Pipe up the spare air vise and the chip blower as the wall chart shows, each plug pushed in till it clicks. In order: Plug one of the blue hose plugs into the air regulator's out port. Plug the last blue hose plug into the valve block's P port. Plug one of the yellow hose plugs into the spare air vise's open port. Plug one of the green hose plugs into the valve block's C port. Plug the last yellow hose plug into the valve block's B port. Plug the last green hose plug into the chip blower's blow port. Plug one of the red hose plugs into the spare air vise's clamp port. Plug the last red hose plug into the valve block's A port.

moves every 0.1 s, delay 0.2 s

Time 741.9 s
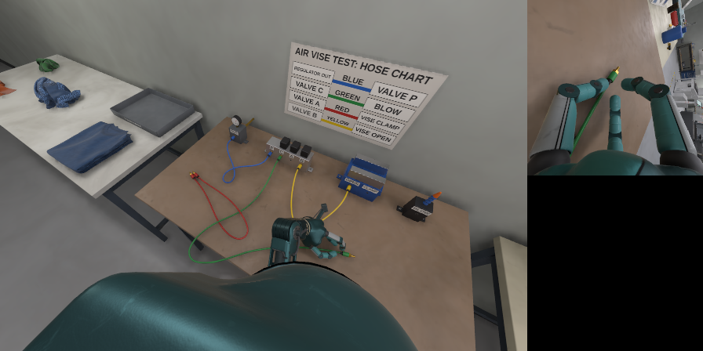C553 R559669296580554473498458409023t500480653i517510653m483510653e500650234

R509515497t500503500i498499500m502499500
R504513499t500505500i496498500m504498500
R501509499i497498501m503498501
Rt500504500i496498500m504498500
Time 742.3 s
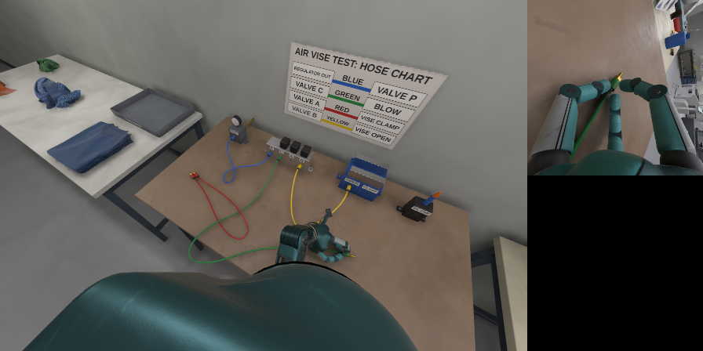C553 R563674295580554475501458409016t500484652i514508652m486508652e498650231

R500503499t500503501i496498500m503498501
Rt500501499i497498498m502499498
Rt500504498i494497497m506497497
Rt500505498i494497497m506496497
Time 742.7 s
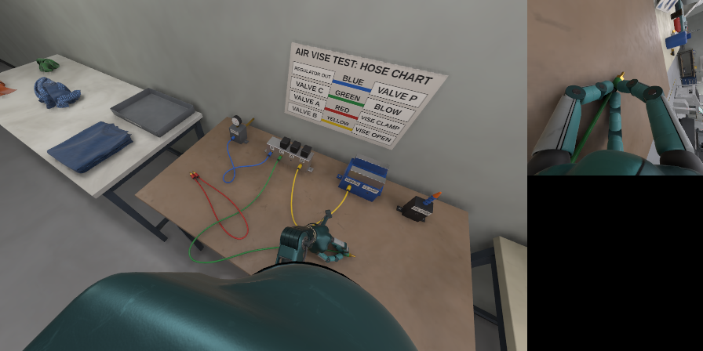C553 R563675295581554476501458409008t500488653i510506652m489506653e498650231

hold
R500501500
R502498499500499499500
R506493499499497498500
R513484499499495495500t500504498i499499500m505497497
